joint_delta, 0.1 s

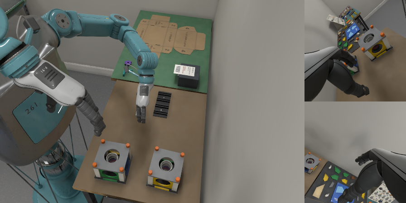R joints 120 31 -61 103 86 -115 68, 413 -138 592, 0 0 -100, 100 0 0, 96, tips 15 -12 123, 21 106 124, 4 106 125. L joints 38 61 -45 115 84 -61 -31, 400 221 179, 0 0 -100, -35 94 0, 70, tips 15 -4 125, 21 -89 125, 4 -90 126. Torso joints 389. Base. Camera 663 -356 997, -23 61 -76, 92 39 3

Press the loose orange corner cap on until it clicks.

L499500500499503499494499t500500500i501501500m500500500
